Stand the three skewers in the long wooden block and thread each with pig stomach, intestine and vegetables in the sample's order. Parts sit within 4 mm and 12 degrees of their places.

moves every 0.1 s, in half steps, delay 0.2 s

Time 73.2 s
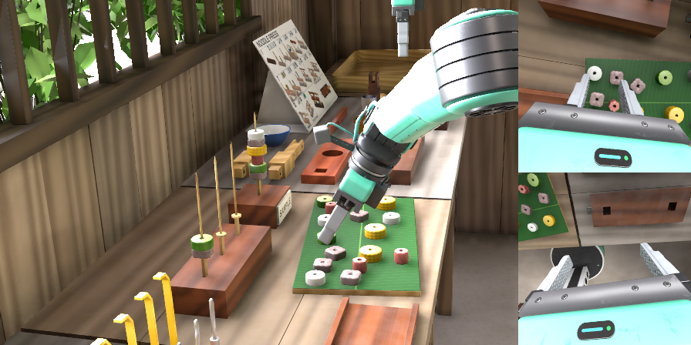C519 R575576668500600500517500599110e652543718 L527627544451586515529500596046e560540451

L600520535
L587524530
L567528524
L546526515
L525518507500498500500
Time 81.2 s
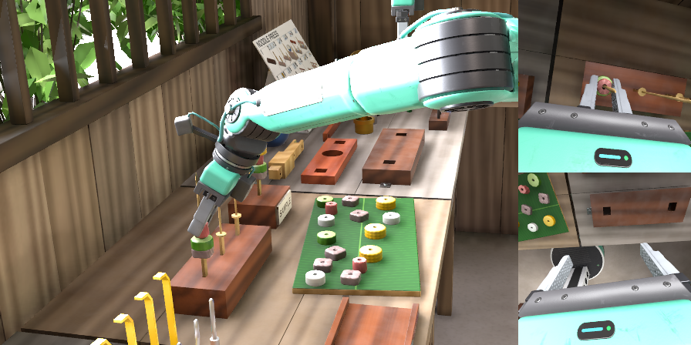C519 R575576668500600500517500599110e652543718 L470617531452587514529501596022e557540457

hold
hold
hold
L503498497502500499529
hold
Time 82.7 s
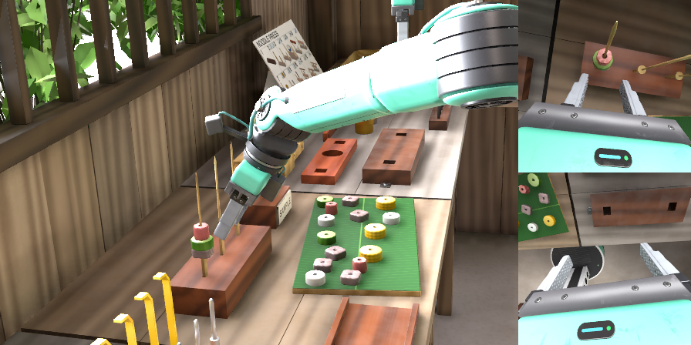C519 R575576668500600500517500599110e652543718 L486617530452586515529500596051e561537449

L582518569
L580518570e480500544
L580518570
L579518568
L579518568
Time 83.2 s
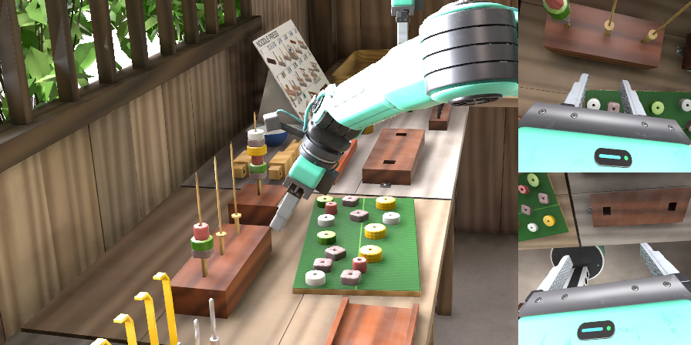C519 R575576668500600500517500599110e652543718 L507622548452586514529500596051e557538457

L579518566
L579520568
L579518568498500501500
L579518568
L579522568
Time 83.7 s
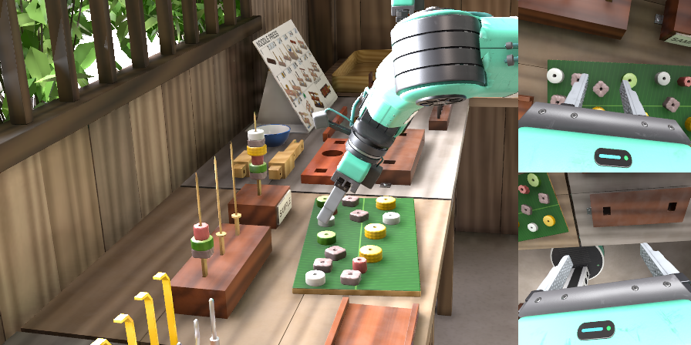C519 R575576668500600500517500599110e652543718 L527627567452586514528500596051e551542473

L575524563
L562528552e491524571
L544528536
L527522521
L515514509
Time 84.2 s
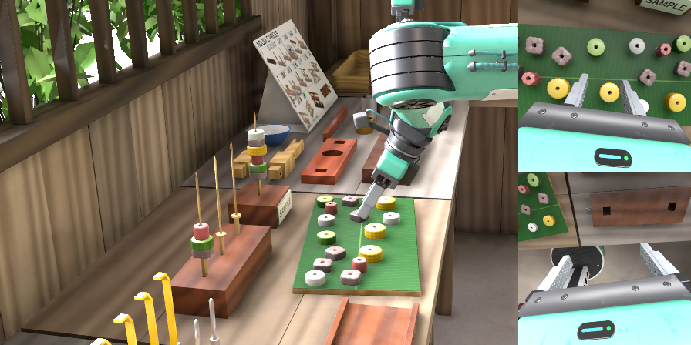C519 R575576668500600500517500599110e652542718 L544633582452586514528500596051e548548492

L505504502
hold
hold
hold
hold
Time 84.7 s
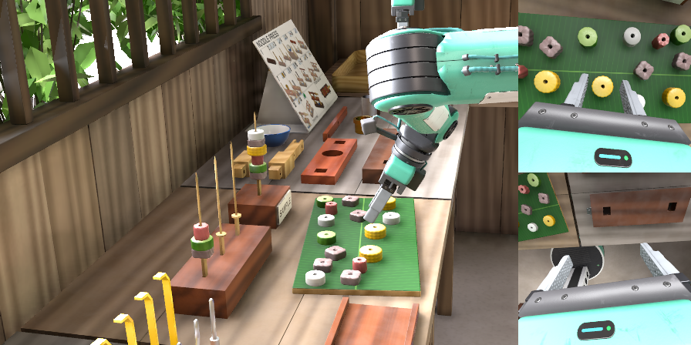C519 R575576668500600500517500599110e652542718 L546636584452586514528500596051e548550494

hold
hold
L499496498
hold
L501498497
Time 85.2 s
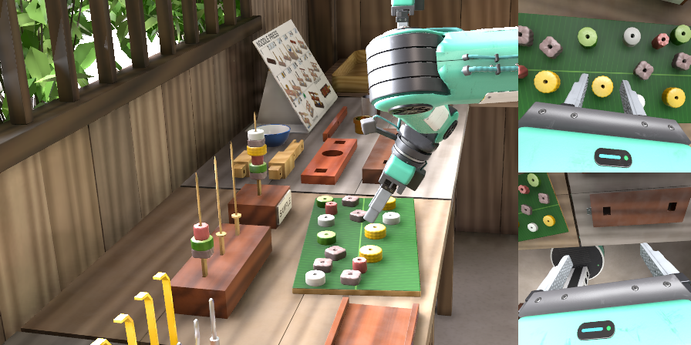C519 R575576668500600500517500599110e652542718 L546636584452586514528500596051e548550494

hold
L503500497
L503510497
L506522498
L506532498
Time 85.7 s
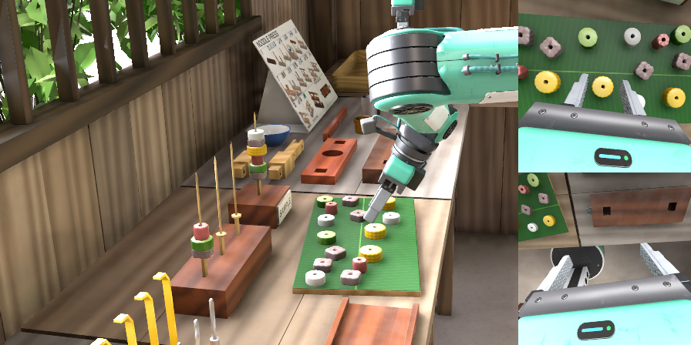C519 R575576668500600500517500599110e652542718 L546636583452586514528500596051e548550494

L506536498
L503528497
L501516497
hold
L502500499
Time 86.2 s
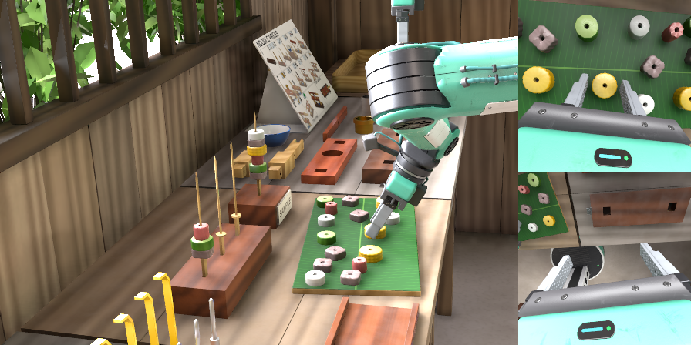C519 R575576668500600500517500599110e652542718 L547644583452586514528500596051e548556495

hold
hold
L501498497500500500497
L501498497500500500496
L501498497500500500497
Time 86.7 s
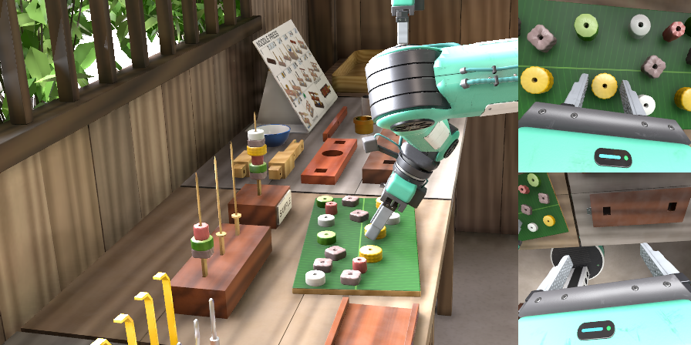C519 R575576668500600500517500599110e652542718 L547644583452587514528500596048e548556495

L502498499
L502498499500500500497
hold
L501498497500500500497
hold
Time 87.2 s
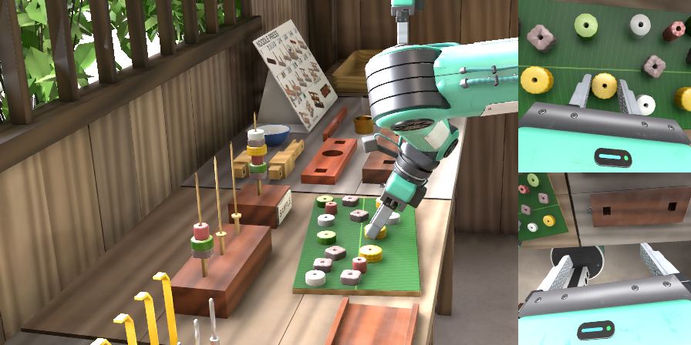C519 R575576668500600500517500599110e652542718 L547644583452587514528500596042e548556496

L501498497502500499497
hold
L502494499
L502478499
L498460496
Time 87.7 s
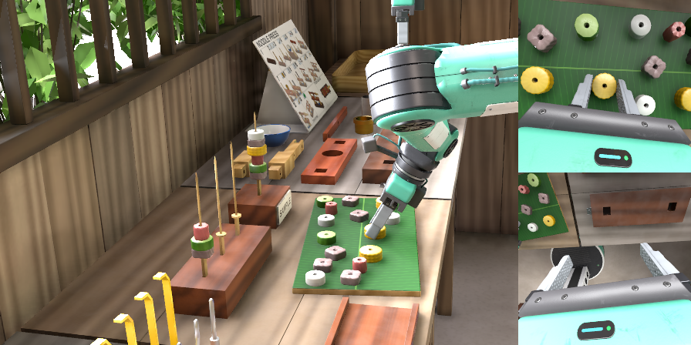C519 R575576668500600500517500599110e652542718 L547644583452587514528500596038e548556495

L487438486
L473424472
L452426455
L433438442
L424444435
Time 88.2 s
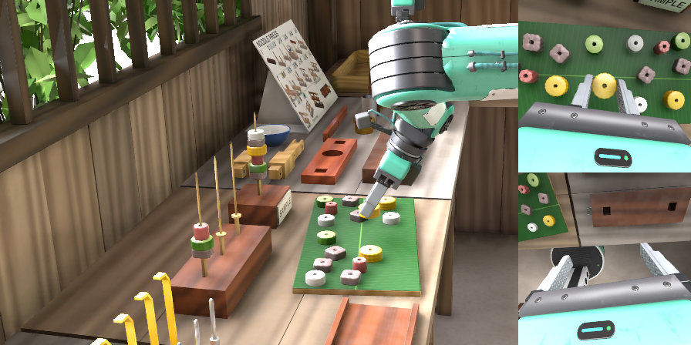C519 R575576668500600500517500599110e652542718 L541629578452587514528500596038e549545486

L423446433
L422446431e522460430
L421446432
L421446432
L422446431
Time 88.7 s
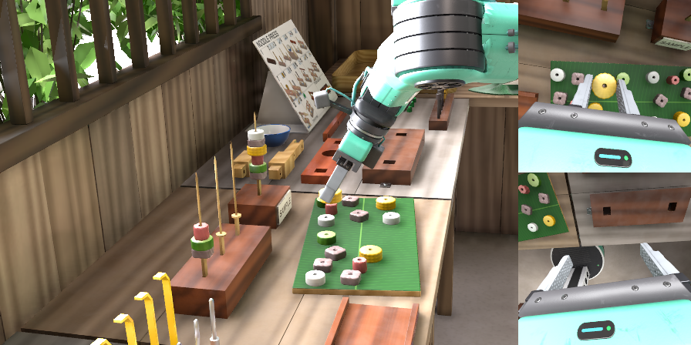C519 R575576668500600500517500599110e652542718 L520615561452587514528500596038e554534466

L422446431
L422446431
L422446431501500502500
L423448433e519486468
L421446434
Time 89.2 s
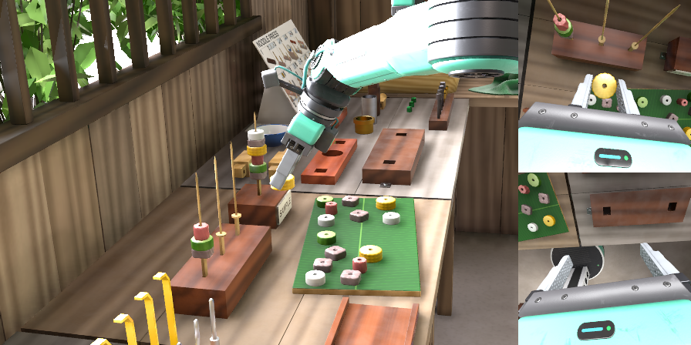C519 R575576668500600500517500599110e652542718 L500601543452587514529500596038e561530452

L423446437
L430454449
L441462464
L462476482
L480486493
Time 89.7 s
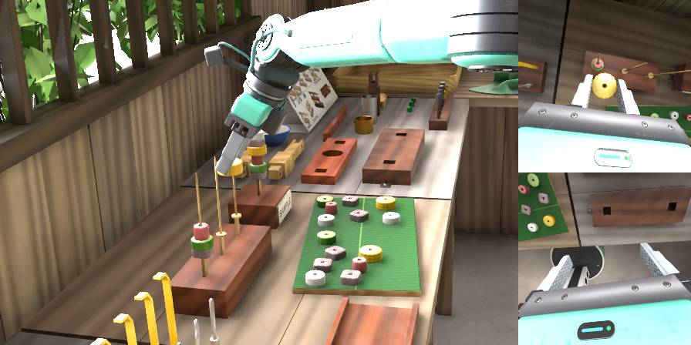C519 R575576668500600500517500599110e652542718 L480589529452587514529500596038e564528448

L493492499
hold
L502498499
hold
hold
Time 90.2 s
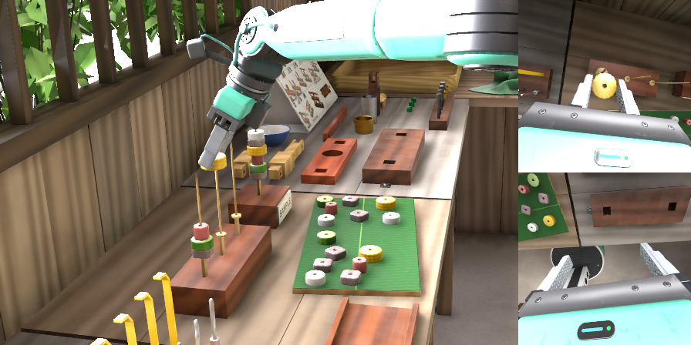C519 R575576668500600500517500599110e652542718 L477587528452587514529500596038e563528449

hold
hold
L504500500
hold
hold
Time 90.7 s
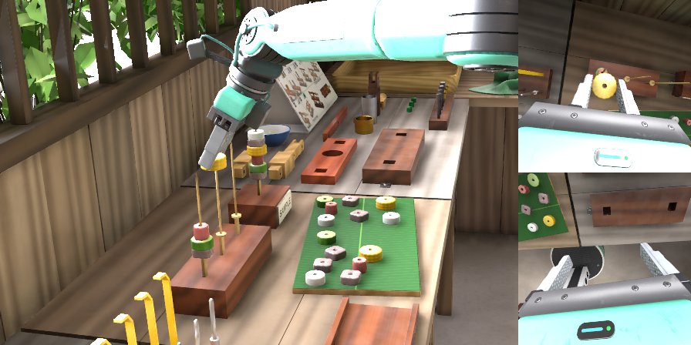C519 R575576668500600500517500599110e652542718 L478588529452587514528500596038e563528449

hold
L496496500
L486496502
L476498506e487500525
L473502507
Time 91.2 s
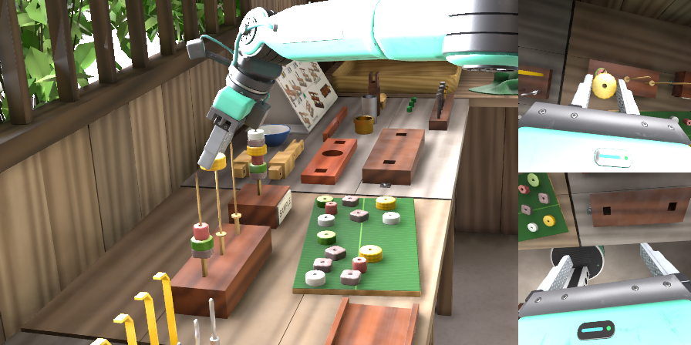C519 R575576668500600500517500599110e652542718 L476587529452587514528500596038e562528450

L475504507
L483506505
L490512502
L497516499
L501522497
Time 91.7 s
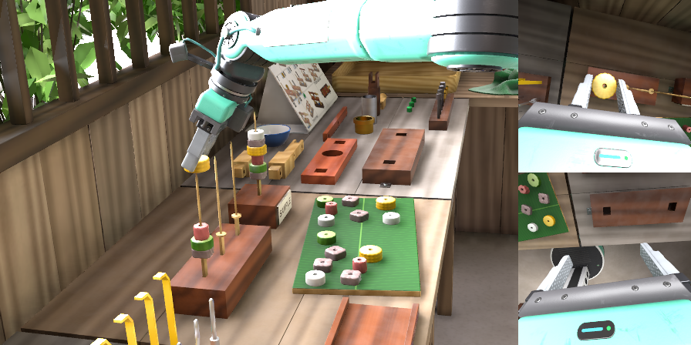C519 R575576668500600500517500599110e652542718 L470590531452587514529500596038e560529455

L503526497
L503538497
L504550498e492520508
L502560499e491524510
L502562499e491528510
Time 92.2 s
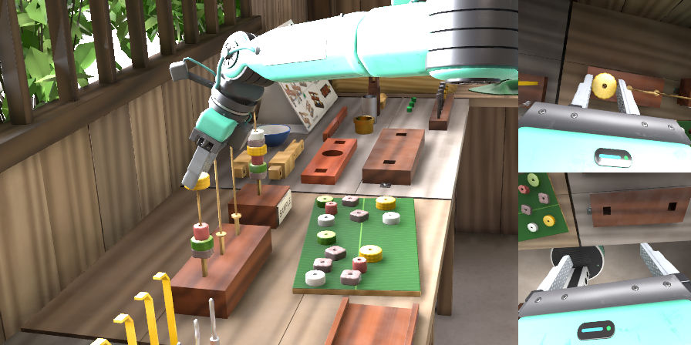C519 R575576668500600500517500599110e652542718 L470599531452587514528500596038e559533455

L502554499
L504542498
L503526497
L503512497
L502502499
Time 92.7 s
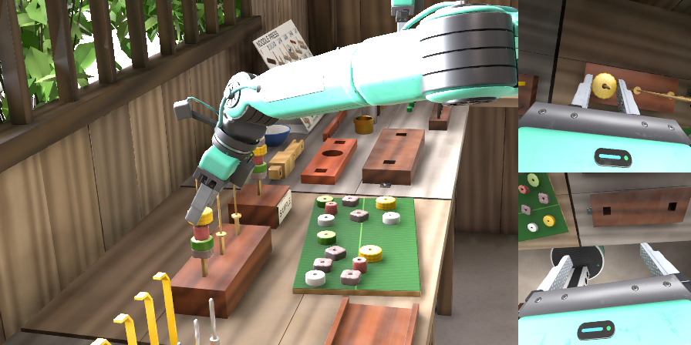C519 R575576668500600500517500599110e652542718 L470612531452587514528500596038e557539456

hold
L502498499
hold
L502498499500500500512
hold
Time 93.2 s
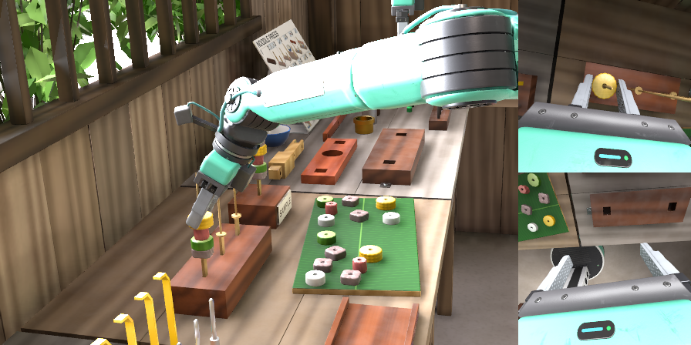C519 R575576668500600500517500599110e652542718 L470612531452587514528500596038e557539456

hold
hold
L505498496
L517496493
L533494490
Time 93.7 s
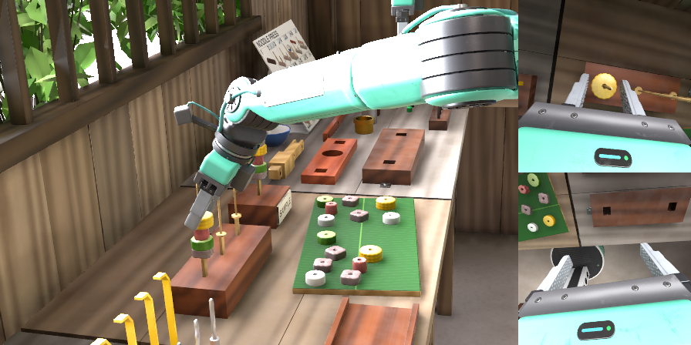C519 R575576668500600500517500599110e652542718 L470612531452587514528500596050e557539456

L560494487
L580500488e522486460
L589514505500498500500
L585528526
L581542541499498498500
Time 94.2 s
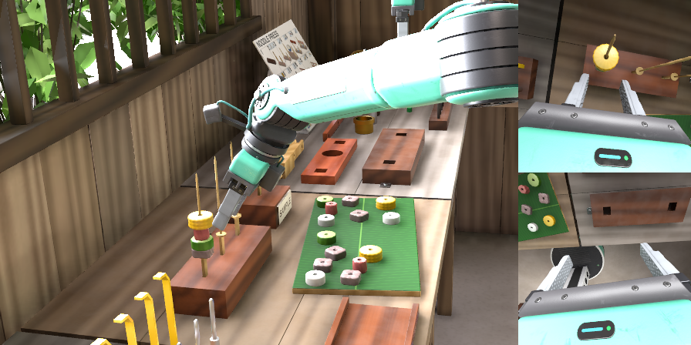C519 R575576668500600500517500599110e652542718 L486613529451586514528500596050e562536448

L577546547499498498500
L578548549500496500500
L578546549
L577548547500498500500
L571548543
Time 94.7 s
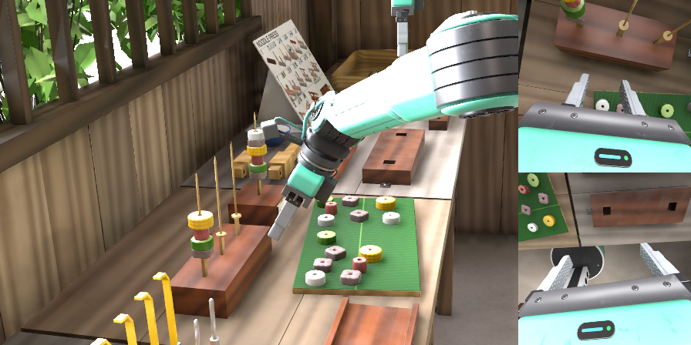C519 R575576668500600500517500599110e652542718 L506625542451586513526500597050e559542452

L557544536500498500500e483528536
L542536526e487522530
L525524513e492516521
L513514505e496512511
L504504500502498499500e498502505
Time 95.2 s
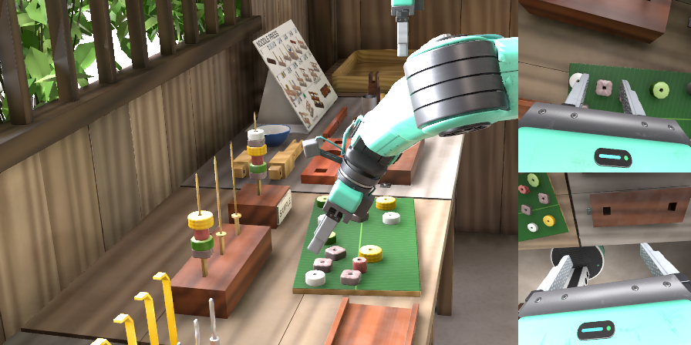C519 R575576668500600500517500599110e652542718 L519635551451586512524500597050e555548460

L504500498e499500503
L502498499500500500500e499502503
hold
hold
L501510497500500500497
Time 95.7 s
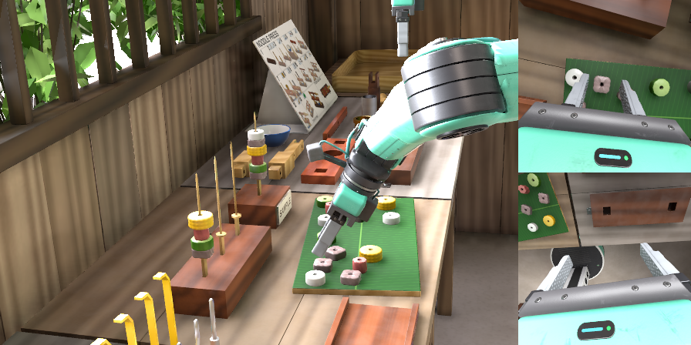C519 R575576668500600500517500599110e652542718 L520636551451586512524500597050e555549460

L500522496500502500496
L500532496
L498532496500502500497
L499526498
L502516499500500500497
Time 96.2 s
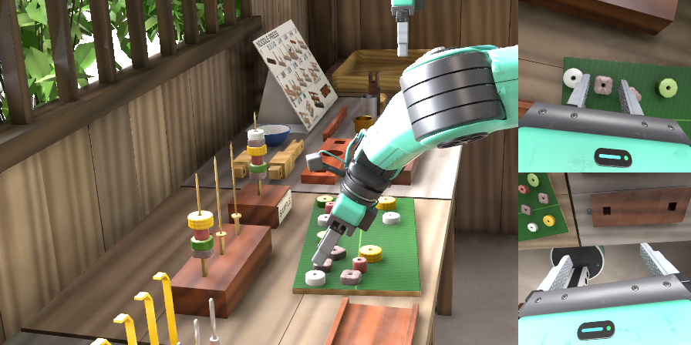C519 R575576668500600500517500599110e652542718 L519642550451587512525500597043e555552461

hold
hold
hold
hold
L501498497500500500497
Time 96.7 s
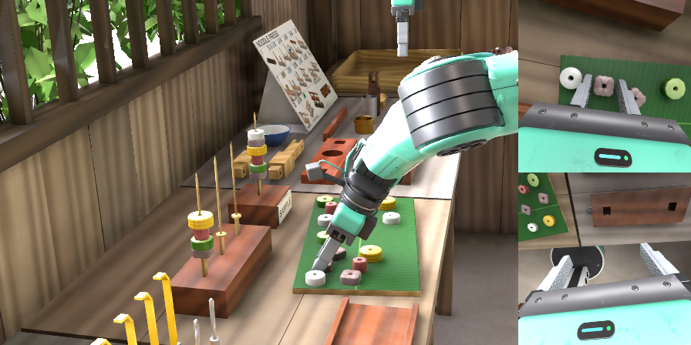C519 R575576668500600500517500599110e652542718 L519645551452587512525500597040e555554462

L501498497500500500496
L501498497500500500497
hold
L502498499500500500497
hold
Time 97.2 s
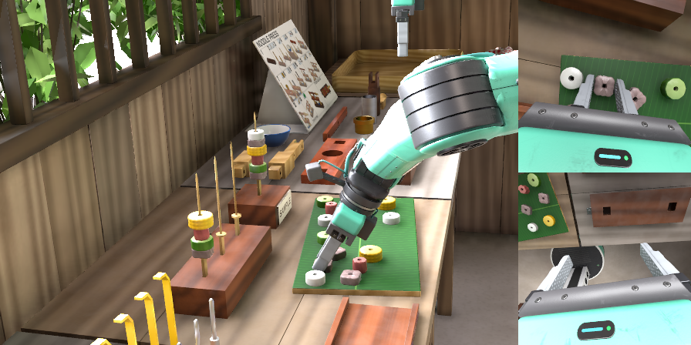C519 R575576668500600500517500599110e652542718 L519644550452587512525500597034e555554461

L502498499503500501497
hold
L501496497500500500500
L501484497
L499466498
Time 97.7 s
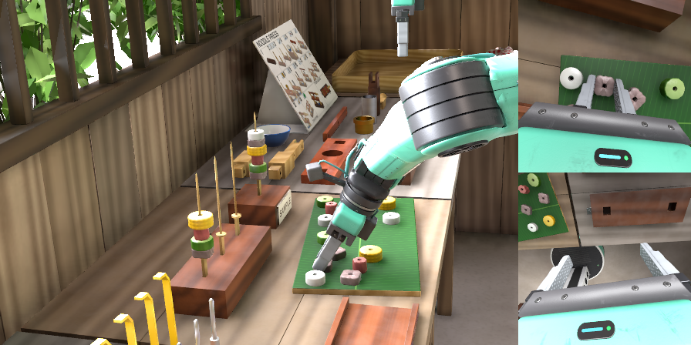C519 R575576668500600500517500599110e652542718 L519644551452587513525500597030e555554461

L493438494
L481420486
L463412475500502500500
L449418468e516446471
L440422463
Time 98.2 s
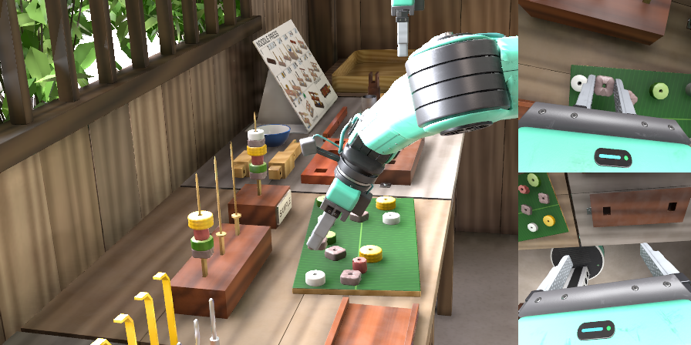C519 R575576668500600500517500599110e652542718 L515629548452587512525500597030e557544456

L437426460
L434426459500502500500
L435426460
L437426460501502502500
L438426462501502502500
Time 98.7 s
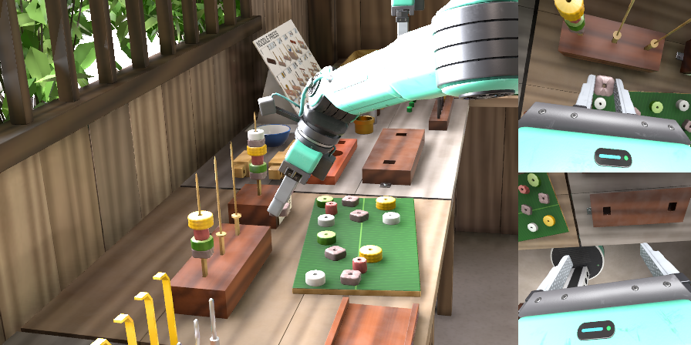C519 R575576668500600500517500599110e652542718 L498609538452587513527500596030e561534449

L437426460e508474494
L438430463500502500500
L446440475
L457458486
L472474495
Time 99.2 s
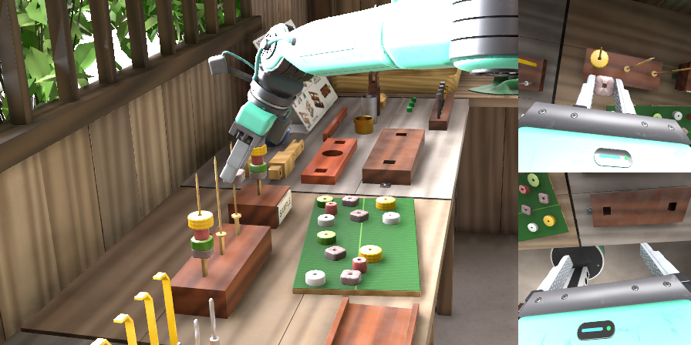C519 R575576668500600500517500599110e652542718 L482591529452587514528500596030e564528447

L484486498
hold
L499496498
hold
hold
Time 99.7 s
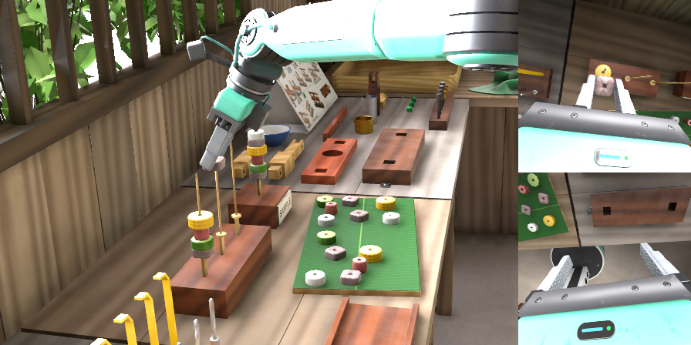C519 R575576668500600500517500599110e652542718 L477588528452587514528500596030e563528449

L496498502
L488498503
L479498507
L473500509
L475504507
